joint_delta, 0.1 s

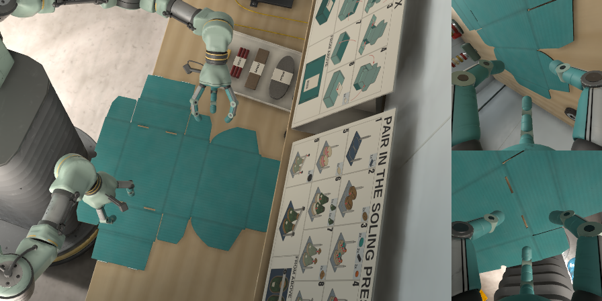R joints 90 29 -106 123 -139 88 30, 441 -77 76, 24 8 -97, -70 -68 -22, 74, tips 0 -45 147, 39 23 147, -39 22 147. L joints 53 44 -44 72 -106 87 96, 603 241 92, 20 -69 -69, -23 65 -72, 74, tips 0 45 146, 39 -22 146, -39 -22 146. Torso joints 339. Base. Camera 804 -391 1593, -8 34 -94, 94 33 4

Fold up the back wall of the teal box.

R521327410628319658636501t500500500i500500500m500500500 L506459526387570515382501t500500500i500500500m500500500 B500500500
